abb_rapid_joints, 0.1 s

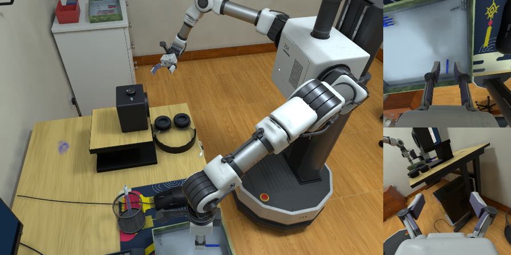R joints 107 40 80 76 -80 42, 616 -358 9, 50 86 -7, 81 -50 -30, 96. L joints 125 31 58 -19 -64 -30, 633 538 65, -1 0 -100, -21 -98 0, 32. Torso joints 479. Camera 733 862 798, -16 -70 -69, -98 21 1
T_ROB_R: MoveAbsJ [107.5,40.4,80.2,75.6,-79.8,42.4], vmax, fine, tool0;
T_ROB_R: g_MoveTo 96.0;
T_ROB_L: MoveAbsJ [124.5,30.7,57.9,-18.7,-64.1,-29.8], vmax, fine, tool0;
T_ROB_L: g_MoveTo 31.6;
Set_torso [478.6];

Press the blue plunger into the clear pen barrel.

T_ROB_R: MoveAbsJ [107.3,40.4,80.1,75.7,-79.9,42.4], vmax, fine, tool0;
T_ROB_L: MoveAbsJ [124.2,30.8,58.7,-18.9,-62.6,-29.9], vmax, fine, tool0;
